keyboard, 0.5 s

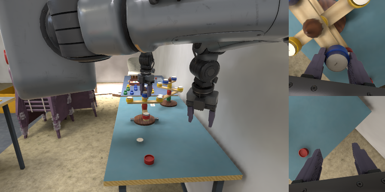R 212 283 553, 14 97 22, 86 0 -52, 62. L 12 319 966, 0 100 1, 76 0 -65, 46. Base. Camera 1336, 0 33 95, 100 -1 0

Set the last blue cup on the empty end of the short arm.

L> r1 z13
